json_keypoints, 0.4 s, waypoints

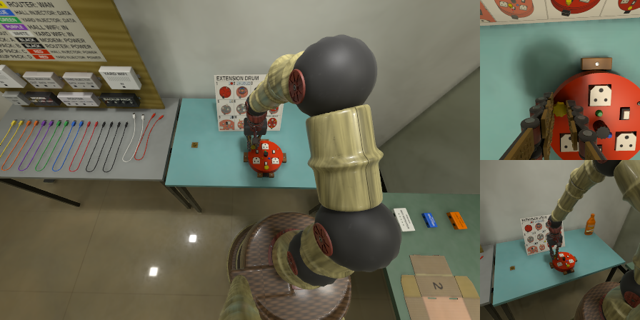R 515 86 60, 0 -1 -100, -7 -100 1, 17. Base. Camera 40 187 856, 45 -4 -89, -8 -100 0
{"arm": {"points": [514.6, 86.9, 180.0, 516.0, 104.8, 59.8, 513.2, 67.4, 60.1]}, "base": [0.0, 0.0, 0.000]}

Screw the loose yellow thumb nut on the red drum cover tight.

{"arm": {"points": [514.6, 87.9, 180.3, 527.8, 93.8, 60.3, 502.2, 79.4, 60.4]}}
